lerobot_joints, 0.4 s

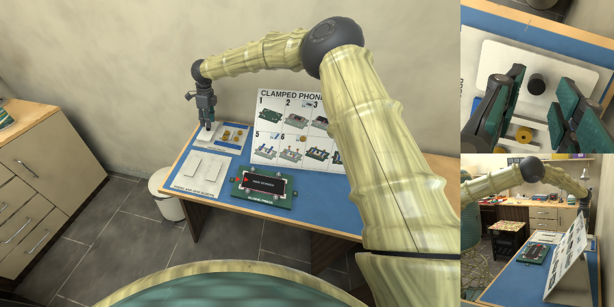R joints 111 1 49 66 -51 -66 -26, 881 107 74, -1 0 -100, 96 -28 -1, 36. Torso joints 553. Base. Head 0 46. Camera 130 0 623, 70 0 -72, 0 -100 0
{"j1.pos": 110.8, "j2.pos": 1.5, "j3.pos": 48.9, "j4.pos": 66.4, "j5.pos": -51.1, "j6.pos": -65.9, "j7.pos": -25.7, "grip.pos": 32, "t1.pos": 552.7, "forward.pos": 0.0, "left.pos": 0.0, "turn_left.pos": 0.0, "pan.pos": 0.0, "tilt.pos": 45.7}

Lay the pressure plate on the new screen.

{"j1.pos": 109.4, "j2.pos": 1.0, "j3.pos": 47.8, "j4.pos": 66.3, "j5.pos": -51.4, "j6.pos": -64.1, "j7.pos": -25.1, "grip.pos": 32, "t1.pos": 552.8, "forward.pos": 0.0, "left.pos": 0.0, "turn_left.pos": 0.0, "pan.pos": 0.0, "tilt.pos": 45.7}
